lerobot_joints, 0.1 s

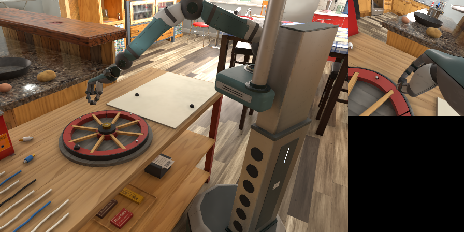R joints -53 61 75 1 36, 479 603 97, -17 37 -92, 91 42 0, 7, tips 15 32 124, 16 62 125, 7 45 63. Torso joints 715. Base. Camera -560 927 617, 69 -53 -49, -58 -81 5
{"j1.pos": -52.7, "j2.pos": 60.9, "j3.pos": 75.1, "j4.pos": 0.9, "j5.pos": 36.2, "grip.pos": 7, "thumb_x.pos": 15.5, "thumb_y.pos": 31.7, "thumb_z.pos": 124.2, "index_x.pos": 16.2, "index_y.pos": 61.8, "index_z.pos": 125.4, "middle_x.pos": 6.8, "middle_y.pos": 44.7, "middle_z.pos": 63.0, "t1.pos": 715.1, "forward.pos": 0.0, "left.pos": 0.0, "turn_left.pos": 0.0}

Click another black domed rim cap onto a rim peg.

{"j1.pos": -56.2, "j2.pos": 66.4, "j3.pos": 64.4, "j4.pos": 5.7, "j5.pos": 36.3, "grip.pos": 0, "thumb_x.pos": 17.3, "thumb_y.pos": 46.6, "thumb_z.pos": 119.4, "index_x.pos": 18.5, "index_y.pos": 46.3, "index_z.pos": 120.4, "middle_x.pos": 6.8, "middle_y.pos": 44.7, "middle_z.pos": 62.8, "t1.pos": 715.1, "forward.pos": 0.0, "left.pos": 0.0, "turn_left.pos": 0.0}
